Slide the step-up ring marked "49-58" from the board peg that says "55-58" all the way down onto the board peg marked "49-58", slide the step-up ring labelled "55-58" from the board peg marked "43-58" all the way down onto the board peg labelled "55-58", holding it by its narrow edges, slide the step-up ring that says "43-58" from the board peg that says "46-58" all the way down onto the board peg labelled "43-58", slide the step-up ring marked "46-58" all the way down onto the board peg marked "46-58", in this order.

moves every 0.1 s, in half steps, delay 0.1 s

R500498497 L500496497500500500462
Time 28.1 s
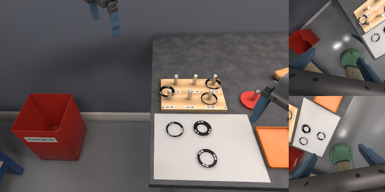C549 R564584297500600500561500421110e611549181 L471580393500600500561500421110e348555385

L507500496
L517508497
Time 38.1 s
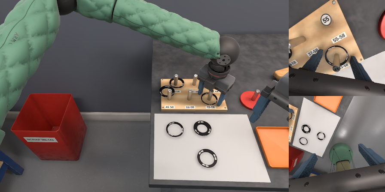C549 R564584297500600500561500421110e611548182 L559649377500600500572500430072e439554395

R500498497 L499498499
hold
hold
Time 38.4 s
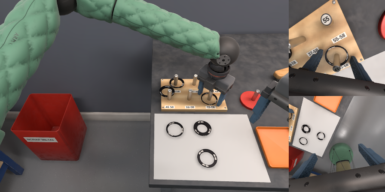C549 R564584297500600500561500421110e611549182 L559649377500600500572500430072e439554395

hold
L497496497500500500483
hold
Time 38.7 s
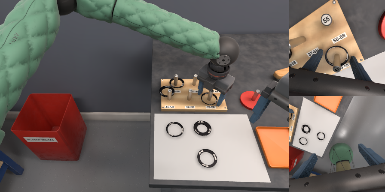C549 R564584297500600500561500421110e611549182 L559650377500600500572500430072e439554395

L500496497
hold
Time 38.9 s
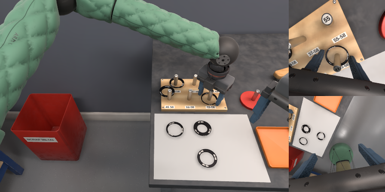C549 R564584297500600500561500421110e611549182 L559649377500600500572500430059e439554395

hold
hold
L499490499500500500495
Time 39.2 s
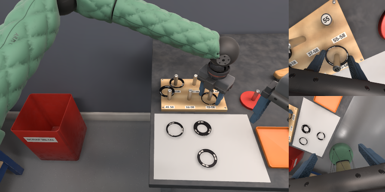C549 R564584297500600500561500421110e611549182 L559649377500600500572500430059e439554395

L499478499
L499456499
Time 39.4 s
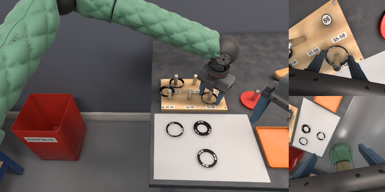C549 R564584297500600500561500421110e611549182 L559648377500600500572500430059e439554395

L499436496e507480493
L500432497
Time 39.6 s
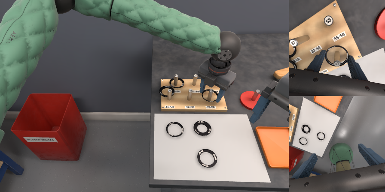C549 R564584297500600500561500421110e611549182 L559644377500600500572500430059e438552395

L500446497
L499470499
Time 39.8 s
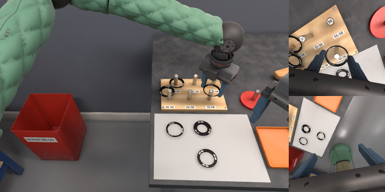C549 R564584297500600500561500421110e611548182 L559637377500600500572500430059e437549394

hold
L499496499
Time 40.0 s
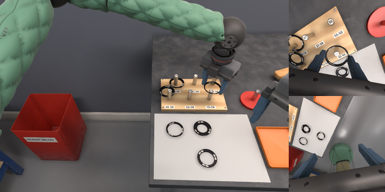C549 R564584297500600500561500421110e611549182 L559634377500600500572500430059e436548394

hold
hold
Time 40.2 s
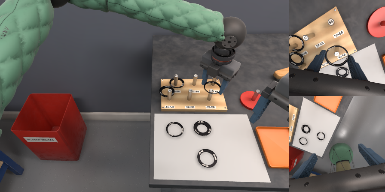C549 R564584297500600500561500421110e611549182 L559634377500600500572500430059e436548394

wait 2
L500498497
hold
L500496497
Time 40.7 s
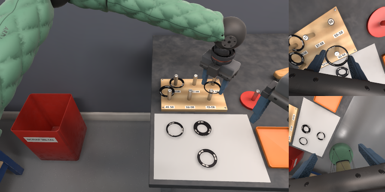C549 R564584297500600500561500421110e611549182 L559634377500600500572500430059e436548394

hold
hold
L504494510
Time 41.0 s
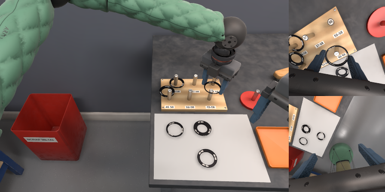C549 R564584297500600500561500421110e611549182 L559634377500600500572500430059e437548394

L509490527501498499500
L520486553501494499500e527508496
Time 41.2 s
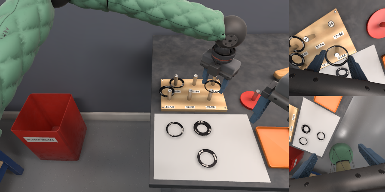C549 R564584297500600500561500421110e611549182 L560634379500600500572500431059e437548394

L529484573500492500500e538510494
L529498570500492500500
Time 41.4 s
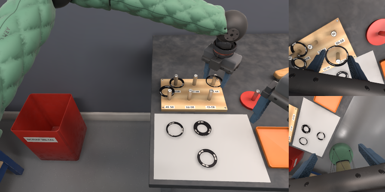C549 R564584297500600500561500421110e611548182 L562632386500600500574500433059e438548393

L523522556501494499500
L512550533
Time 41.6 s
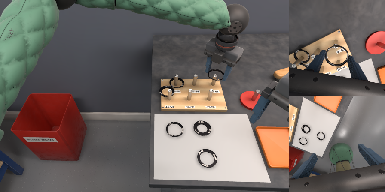C549 R564584297500600500561500421110e611549182 L565633394500600500576500435059e440549393

L501568510e533540502
L499564499
